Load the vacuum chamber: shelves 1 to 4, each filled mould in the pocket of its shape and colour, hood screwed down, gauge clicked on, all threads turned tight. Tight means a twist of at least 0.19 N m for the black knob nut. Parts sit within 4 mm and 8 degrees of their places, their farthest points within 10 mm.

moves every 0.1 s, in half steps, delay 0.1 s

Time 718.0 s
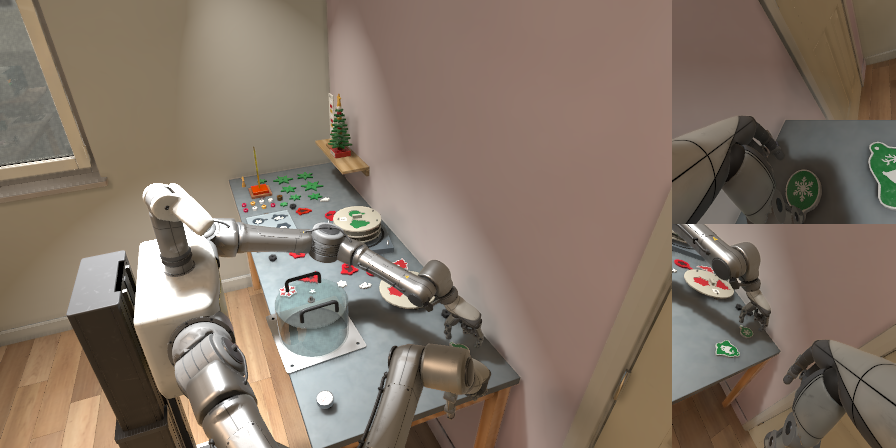C532 R563702392500600500572500570044t512509634i516592636m507547580r489544571e491669307 L591747474500600500408500539044t512490634i516408635m507453580r489456571e488686522

L496536499498494498500t500498500i500503500
L496532499t501494500i500506500
L494526499500498498500t501495500
R496496501 L496512499i500505500
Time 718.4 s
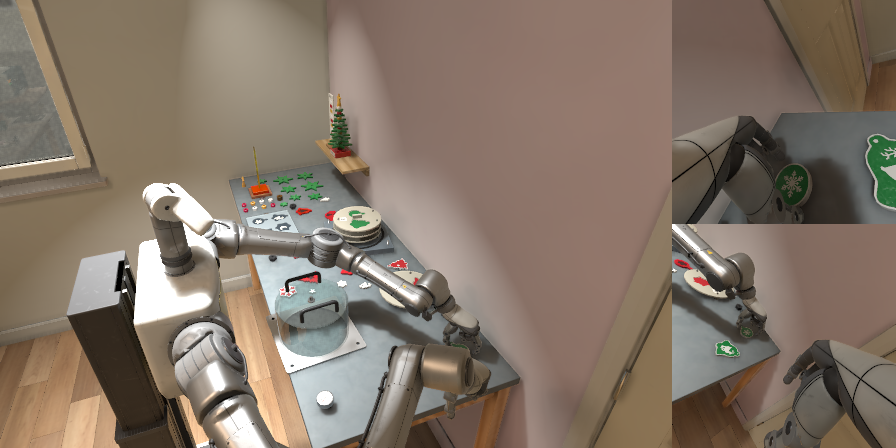C532 R563702392500600500572500570044t512509634i516592636m507547580r489544571e491669307 L591755474501600499407502536038t512487634i516412635m507453580r489456571e487691521

Lt500498500i500505500
L496500501i500505500
Li500505500
Lt499500500i500502500
Lt500497500i501505500m500500497r500500498
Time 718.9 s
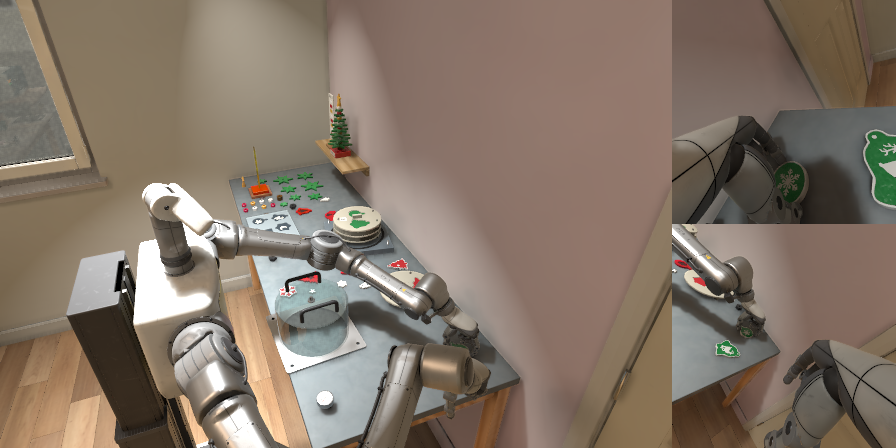C532 R563702392500600500572500570044t512509634i516592636m507547580r489544571e491669307 L590756474502600499407502536034t513486634i516417635m507453580r489456571e487691521

Lt500497500r500500497
Lt500495500i501506500m500500496r500500497
Li500506499m500500497r500500497
Lt500494499m500500497r500500497
Lt500494499m500500497r500500497
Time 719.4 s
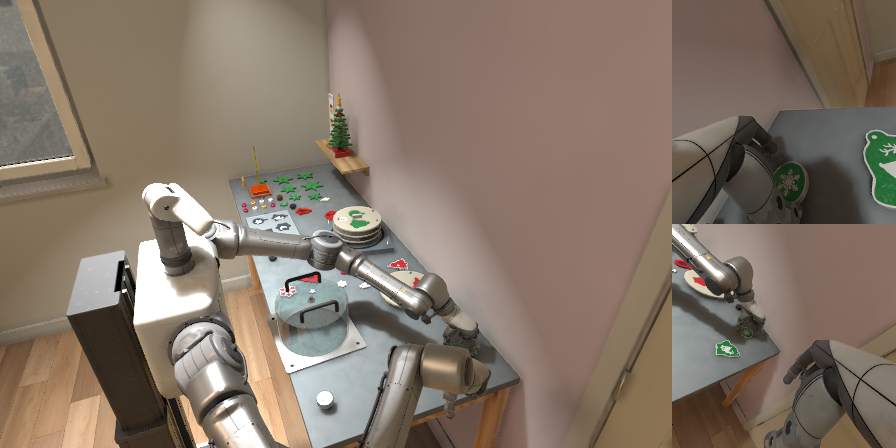C532 R563702392500600500572500570044t512509634i516592636m507547580r489544571e491669307 L590756474502600499407502536034t513486634i516418636m507453576r489456568e487691520

hold
L498496502t500494500m500499498r500499498
L498486502
L495468503500502500500
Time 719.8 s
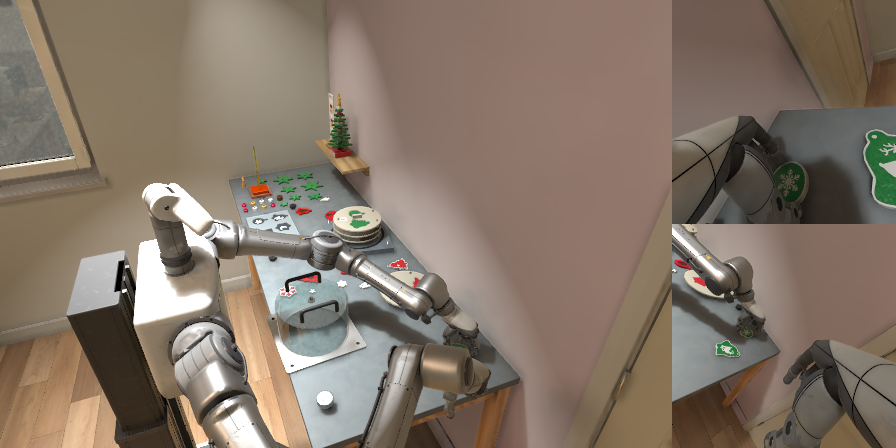C532 R563702392500600500572500570044t512509634i516592636m507547580r489544571e491669307 L591756474502600499407502536034t513486634i516418635m507452572r489456564e487691520

L486442510500510502500
L477428521500522502500
L457444542502544502500
L438470561502566502500
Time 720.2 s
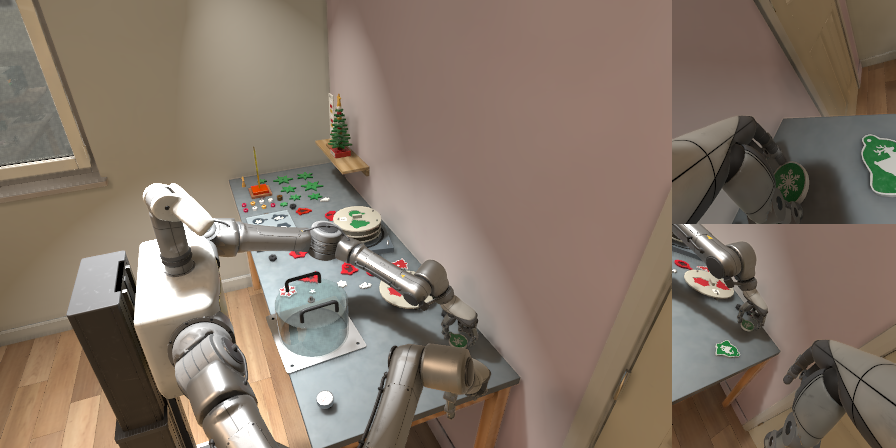C532 R563702392500600500572500570044t512509634i516592636m507547580r489544571e491669307 L588746477501600500411501545034t513486634i516418635m507452572r489455564e486686527

L426490572500580502500
L426496572498582502500
L427498570498582502500
L427502568498580502500
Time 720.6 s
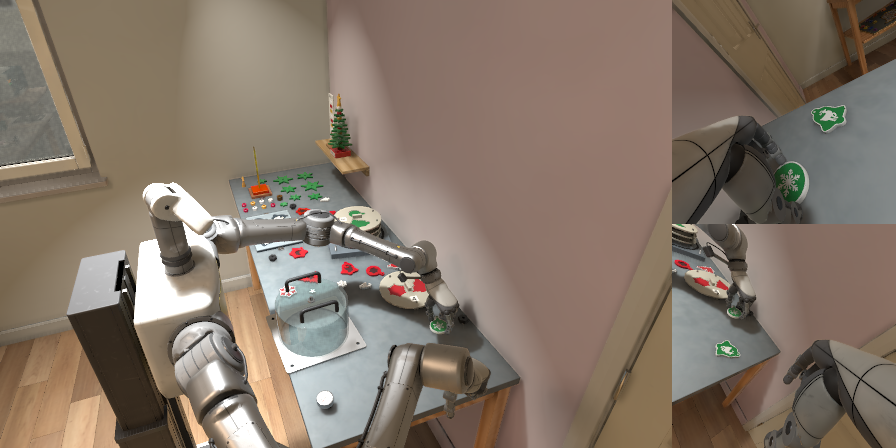C532 R563702392500600500572500570044t512509634i516592636m507547580r489544571e490669307 L572744492501600500453500588034t513486634i516418635m507452572r489455564e480683543

L439522557500568502500
L455542542500550502500
L472548524500526502500e507516481
L486542512498508502500
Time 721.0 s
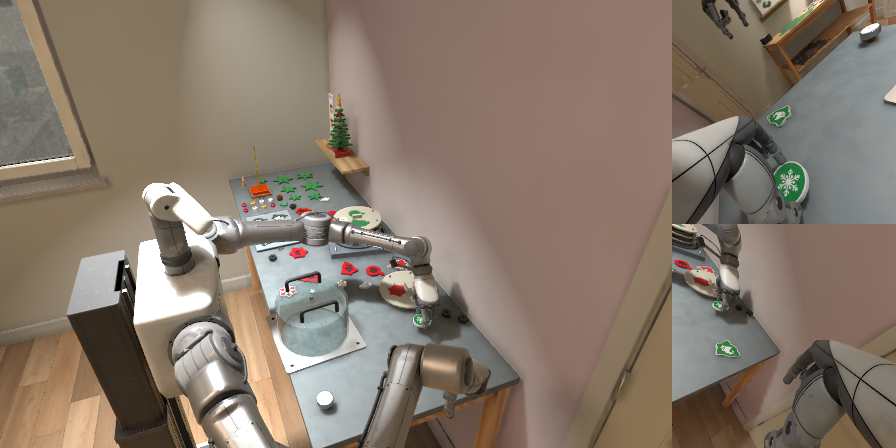C532 R563702392500600500572500570044t512509634i516592636m507547580r489544571e490669307 L563751501501600499487501599034t513486634i516418635m507452572r489455564e478687544

L493530505498498502500
L494524501498494502500t500495500i501504500
L496512501t500498500i500501500
Lt500501500i500499500
